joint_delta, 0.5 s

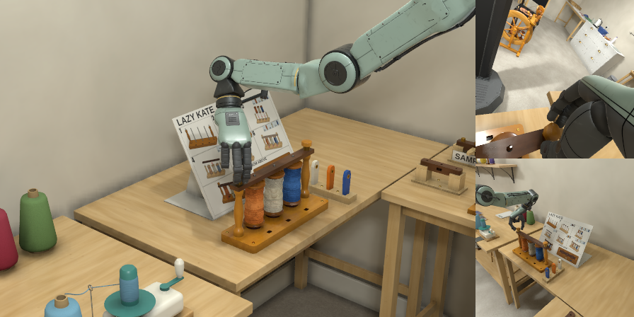R joints -19 43 42 29 -109 -128, 570 249 199, 0 0 -100, -87 50 0, 33, tips 19 30 148, 31 82 150, 8 82 150, -13 48 80. Torso joints 832. Base. Camera -879 1332 1013, 74 -55 -39, -59 -80 1

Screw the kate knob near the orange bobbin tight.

R500501499500501501490t500502500i500491500m500494499r500500500 B500500500
